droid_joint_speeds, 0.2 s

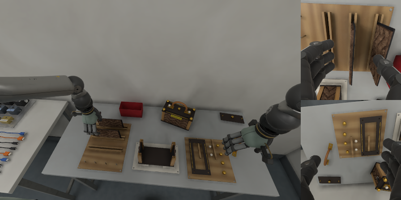R joints 117 69 -130 127 -72 -2 55, 392 -346 270, 1 1 -100, 0 100 1, 108, tips 0 -64 145, 23 62 147, 0 62 147, -23 62 147. L joints 89 51 -120 93 -60 -2 -50, 510 345 144, 0 0 -100, 100 -3 0, 69, tips 0 49 145, 23 -37 147, 0 -37 147, -23 -37 147. Torso joints 927. Base. Camera 133 8 827, 66 6 -75, 9 -100 0

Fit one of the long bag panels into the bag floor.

[0.00, 0.01, 0.00, 0.01, 0.00, -0.01, 0.00, 0.14, 0.000, 0.000, 0.000, 0.000, 0.000, 0.000, 0.000, 0.000, 0.000, 0.000, 0.000, 0.000, -0.10, 0.01, 0.00, -0.12, 0.09, 0.00, 0.06, 0.62, 0.000, -0.026, -0.001, 0.000, 0.035, 0.000, 0.000, 0.036, 0.000, 0.000, 0.036, 0.000, 0.001, 0.000, 0.000, 0.00]
